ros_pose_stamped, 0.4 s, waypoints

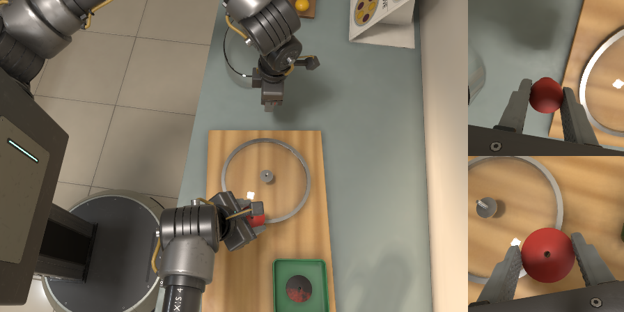R 549 38 87, 48 30 -82, 54 -84 0, 55. L 573 324 110, 0 0 -100, 2 -100 0, 32. Base. Camera 530 -146 909, -4 37 -93, 100 7 -1
right_pose: {position: {x: 0.5493, y: 0.0384, z: 0.0869}, orientation: {x: -0.916, y: -0.268, z: -0.287, w: 0.081}}
right_gripper: {position: 0.0553}
left_pose: {position: {x: 0.5734, y: 0.3239, z: 0.1096}, orientation: {x: 1.000, y: 0.011, z: -0.002, w: 0.001}}
left_gripper: {position: 0.0322}
base: {forward: 0.0000, left: 0.0000, turn_left: 0.000}

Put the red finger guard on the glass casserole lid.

right_pose: {position: {x: 0.5719, y: 0.1219, z: 0.0944}, orientation: {x: -0.901, y: -0.313, z: -0.284, w: 0.098}}
right_gripper: {position: 0.0395}
left_pose: {position: {x: 0.5733, y: 0.3238, z: 0.1100}, orientation: {x: 1.000, y: 0.011, z: -0.002, w: 0.001}}
left_gripper: {position: 0.0181}
